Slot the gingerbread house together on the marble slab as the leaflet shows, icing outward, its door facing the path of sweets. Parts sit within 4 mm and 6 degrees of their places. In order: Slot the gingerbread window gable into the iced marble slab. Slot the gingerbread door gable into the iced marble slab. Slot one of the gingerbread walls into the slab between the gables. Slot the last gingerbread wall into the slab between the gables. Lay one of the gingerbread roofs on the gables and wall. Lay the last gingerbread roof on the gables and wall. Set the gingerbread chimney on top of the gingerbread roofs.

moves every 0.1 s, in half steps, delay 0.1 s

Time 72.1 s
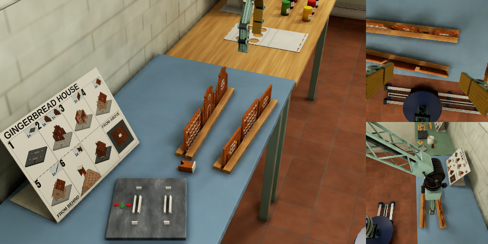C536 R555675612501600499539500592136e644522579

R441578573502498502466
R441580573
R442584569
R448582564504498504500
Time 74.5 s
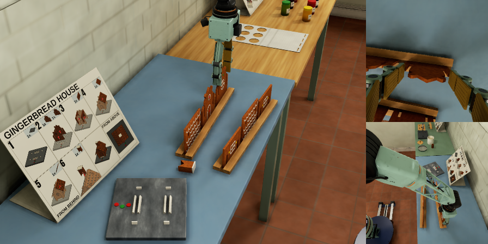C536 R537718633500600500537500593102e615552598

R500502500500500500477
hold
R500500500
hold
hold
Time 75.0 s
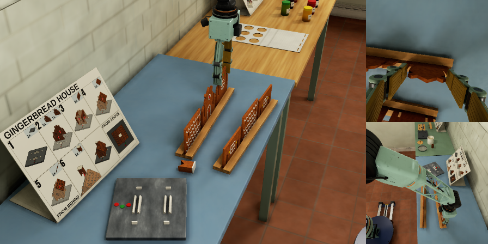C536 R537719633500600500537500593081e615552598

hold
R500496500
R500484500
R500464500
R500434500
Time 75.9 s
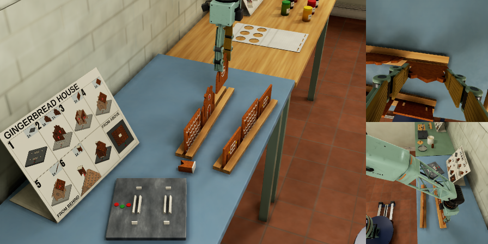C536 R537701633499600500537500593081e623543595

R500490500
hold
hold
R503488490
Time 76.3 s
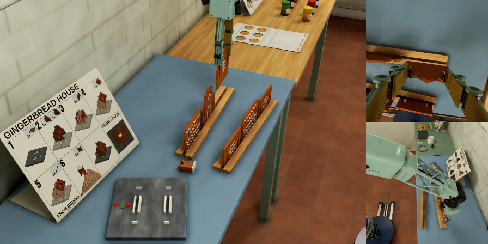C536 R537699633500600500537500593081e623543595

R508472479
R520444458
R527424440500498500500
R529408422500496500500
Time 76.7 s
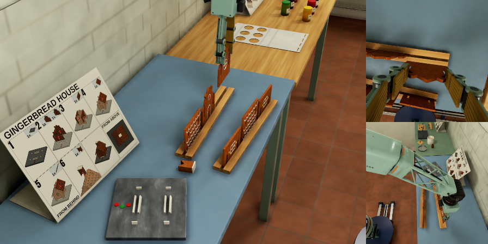C536 R539691627499600500537500593081e629535589

R528406410500494498500
R521410399498490496500
R512416391498488496500
R500428384498488496500
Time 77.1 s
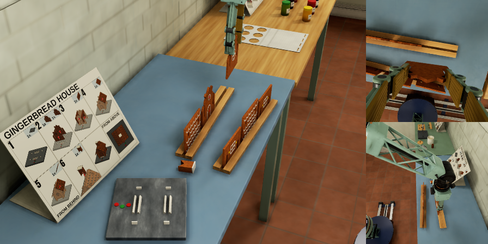C536 R544672609498600501532499595081e641523575

R491440377496490498500
R479456372496488498500
R469470371496488498500
R460486368496488498500
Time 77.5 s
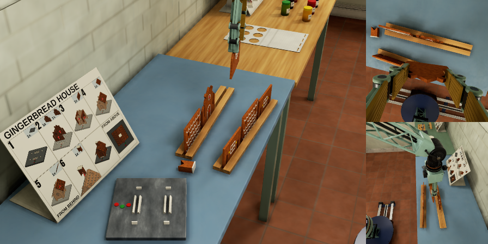C536 R543661583499600501524499597081e644519562

R453496371496490498500
R447508373496488500500
R443520374496488500500
R439528378496488500500
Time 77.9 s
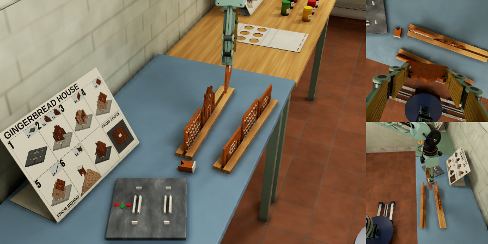C536 R532661554500600501516499599081e637523550

R434534380496488502500
R432540383496488502500
R434544386498488502500
R432552389498490504500
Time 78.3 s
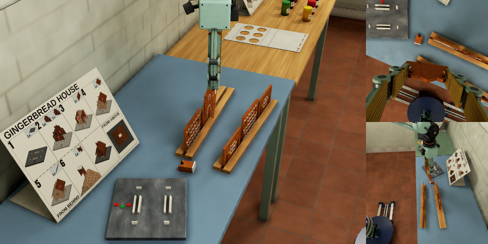C536 R521667533501600501509499600081e624533538

R429558391496490504500
R429562397496490504500
R429568399498490504500
R433572402498492504500
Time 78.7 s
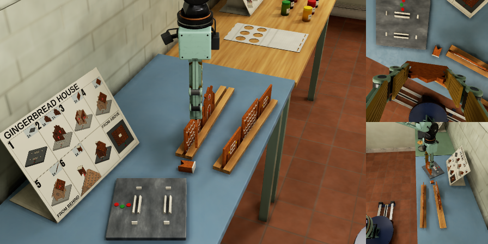C536 R507679511502600501502499600081e610548527

R432578406
R436590412
R443594421
R459592442
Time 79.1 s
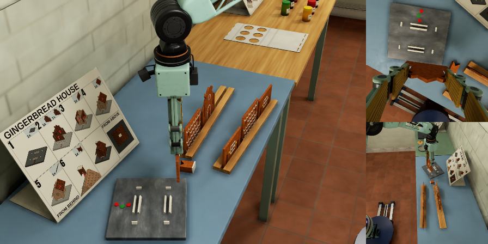C536 R494695492503600501499499600081e597567515

R473584467
R487558487
R494532495
R498512500
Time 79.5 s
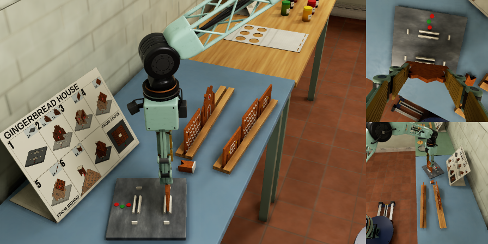C536 R489710486502600501499499600081e592576512

hold
hold
hold
R502504498
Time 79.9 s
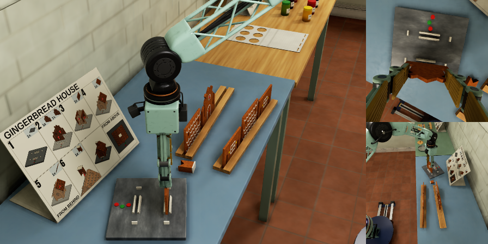C536 R489710486500600500499500600081e592575513

R502510496
R501516494
R499518494
R498520496
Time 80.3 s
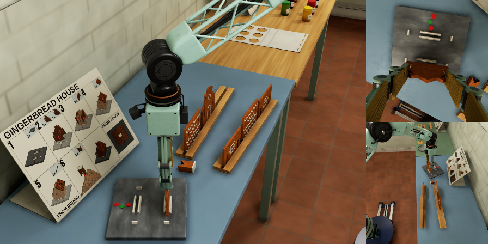C536 R489713485500600500499500600081e592576512

R498518498
R498514500
R500510500
R500504500
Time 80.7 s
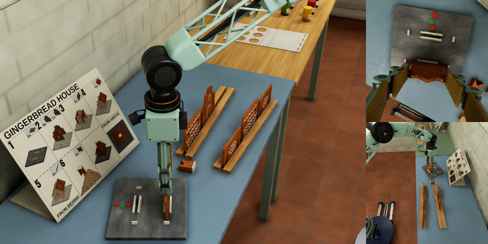C536 R489716485500600500499500600081e591578512

hold
hold
hold
R500500500500502500521
hold
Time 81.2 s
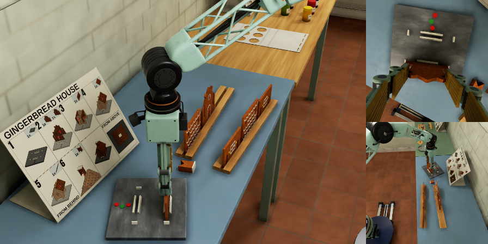C536 R489716485500600500499500600081e591578512

hold
hold
hold
hold
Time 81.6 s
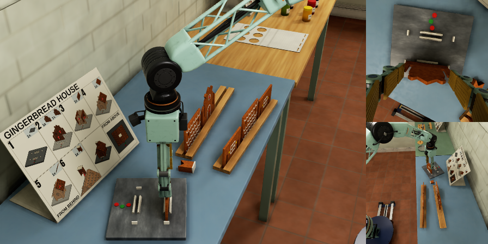C536 R489716485500600500500500600102e591578512

hold
hold
hold
hold
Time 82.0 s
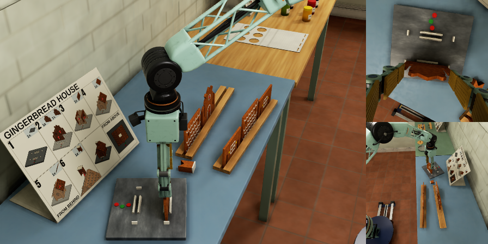C536 R489716485500600500500500600102e591578512

hold
hold
hold
R500490500
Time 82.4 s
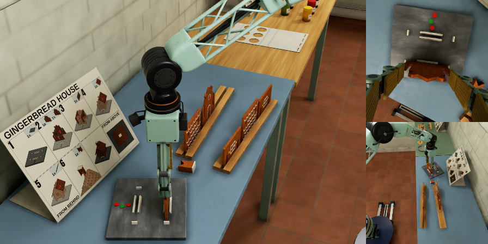C536 R489716485500600500500500600102e591578512

R500476502
R501452506
R505434514
R516428546
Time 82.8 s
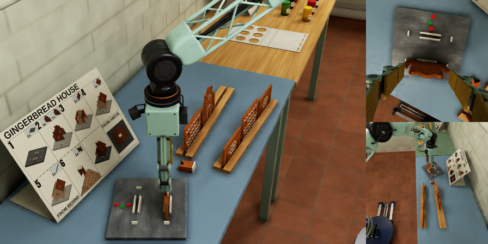C536 R490706487500600500500500600102e593573513

R529434581
R536452612
R541468628
R542486636500508498500
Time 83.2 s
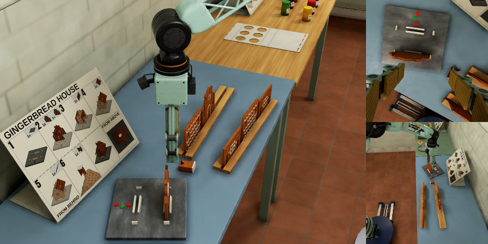C536 R496697506499600500500500600102e600559525

R542494638500514498500
R542498640502518498500
R542502640502520496500
R542506640502522496500
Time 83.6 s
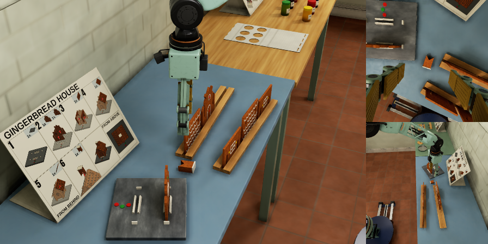C536 R505697538499600499513501599102e606550541

R540508638502522496500
R540508638502520498500
R540508638504520498500
R540508638504520498500
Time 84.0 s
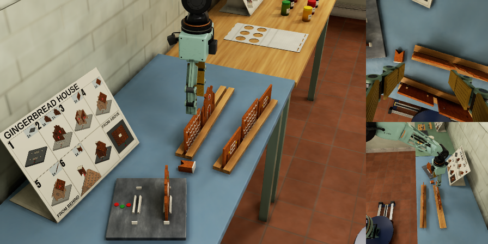C536 R513699567499600499528501596102e610546557

R540508636504520498500
R541512630502516498500
R537512620502510498500
R528516589
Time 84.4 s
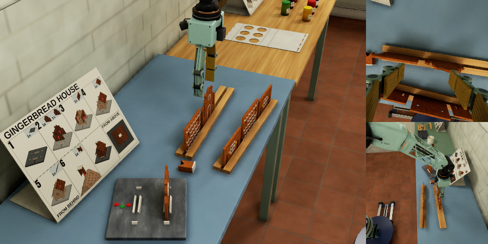C536 R520700590499600498537502593102e613545572

R517522554
R506522521
R501520506
hold
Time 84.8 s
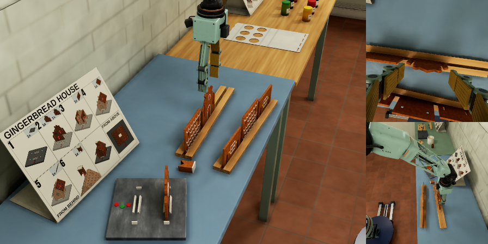C536 R522705597500600499537501593102e613547576

hold
hold
R498500500
hold
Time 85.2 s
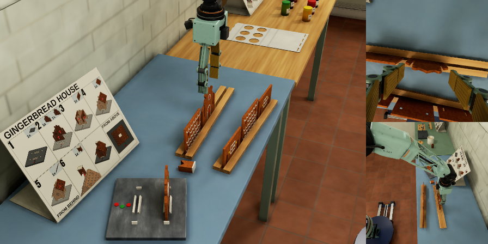C536 R522705597500600500537500593102e612547576

hold
hold
R500500498
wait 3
R498508500
